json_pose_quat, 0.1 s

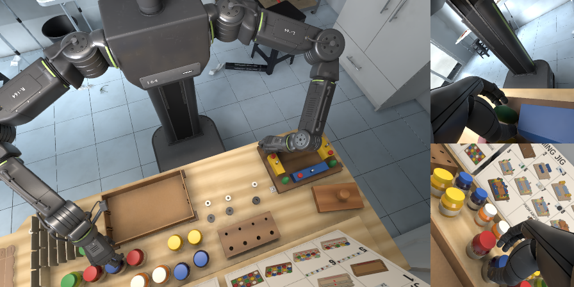R 540 -329 74, 0 1 -100, 96 28 1, 34, tips 12 16 104, 20 62 105, 5 63 105, -9 34 56, -18 33 50. L 365 296 1, 0 0 -100, 71 71 0, 34, tips 12 -15 105, 20 -62 105, 5 -63 105, -9 -35 51, -19 -33 46. Base. Camera 658 -36 845, -42 14 -90, 34 94 -1
{"right": {"position": [0.540, -0.329, 0.074], "rotation": [0.002, -0.598, -0.801, -0.004], "gripper": 0.034, "thumb": [0.012, 0.016, 0.104], "index": [0.020, 0.062, 0.105], "middle": [0.005, 0.063, 0.105], "ring": [-0.009, 0.034, 0.056], "little": [-0.018, 0.033, 0.050]}, "left": {"position": [0.365, 0.296, 0.001], "rotation": [0.002, -0.383, -0.924, 0.000], "gripper": 0.034, "thumb": [0.012, -0.015, 0.105], "index": [0.020, -0.062, 0.105], "middle": [0.005, -0.063, 0.105], "ring": [-0.009, -0.035, 0.051], "little": [-0.019, -0.033, 0.046]}, "base": [0.000, 0.000, 0.000]}

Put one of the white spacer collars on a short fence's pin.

{"right": {"rotation": [0.001, -0.599, -0.801, -0.004], "gripper": 0.035, "thumb": [0.013, 0.016, 0.104], "index": [0.019, 0.062, 0.105], "middle": [0.005, 0.062, 0.105], "ring": [-0.009, 0.034, 0.055]}, "left": {"position": [0.365, 0.295, 0.008], "gripper": 0.035, "middle": [0.005, -0.062, 0.105], "ring": [-0.009, -0.034, 0.055], "little": [-0.017, -0.032, 0.050]}}
